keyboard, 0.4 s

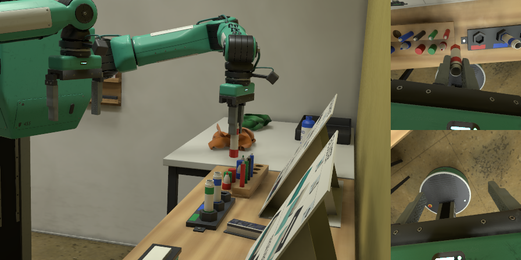R -250 197 1196, 0 100 0, -59 0 -81, 110. L 114 268 1443, 0 100 1, -51 1 -86, 20. Base. Camera 453, 1 19 98, 100 -4 0

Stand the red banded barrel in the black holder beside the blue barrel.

R> s1 L> a23 f46 s58 x6
